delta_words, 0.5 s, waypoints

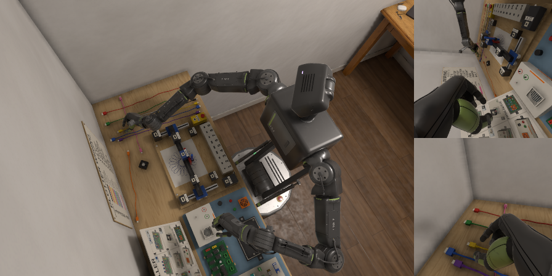R -385 1380 623, -58 76 -28, -44 0 90, 11, tips 15 29 125, 15 66 126, 7 43 74, -10 40 66, -21 39 59. L 76 1189 99, -60 75 -28, 42 0 -91, 10, tips 15 -29 124, 15 -64 125, 6 -43 74, -10 -40 66, -22 -39 60. Base. Camera 1424, 3 92 38, 100 -3 0

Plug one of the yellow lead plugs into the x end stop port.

R left 26 down 29 near 1 cw 1 open 1t500500500i500500500m500500500r500499499l500500500 L right 0 open 1t499500500i500499500m500500500r500500501l501500501 B500500500
